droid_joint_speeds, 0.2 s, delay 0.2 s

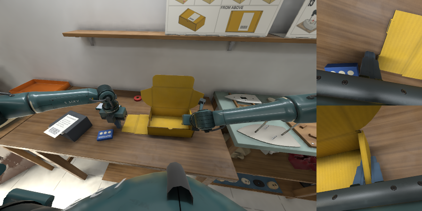R joints 96 31 -121 115 -141 62 -79, 501 -106 26, 62 5 -78, 6 -100 -1, 9. L joints 82 58 -98 108 -98 78 -126, 427 269 12, 0 0 -100, 6 -100 0, 0. Torso joints 288. Base. Head 8 42. Camera 110 12 472, 74 10 -67, 14 -99 0

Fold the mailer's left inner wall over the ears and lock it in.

[0.00, 0.00, 0.00, 0.00, 0.00, 0.00, 0.00, 1.00, 0.00, -0.02, 0.01, 0.00, 0.00, 0.01, 0.02, 1.00, 0.000, 0.000, 0.000, 0.00, 0.00, 0.00]
